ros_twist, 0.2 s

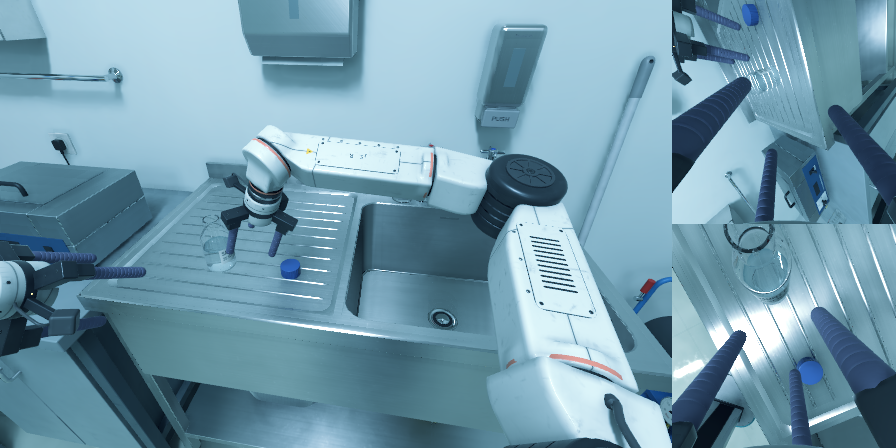R 695 -229 376, 37 14 -92, 86 -42 29, 88. L 631 30 446, 45 -62 -64, -38 52 -77, 103. Camera 126 -50 805, 67 -49 -56, -59 -81 0

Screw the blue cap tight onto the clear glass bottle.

right_twist: {linear: {x: -0.036, y: -0.065, z: -0.012}, angular: {x: -0.24, y: 0.31, z: 0.55}}
right_gripper: {position: 0.088}
left_twist: {linear: {x: 0.133, y: -0.183, z: -0.078}, angular: {x: 0.00, y: 0.00, z: 0.00}}
left_gripper: {position: 0.103}
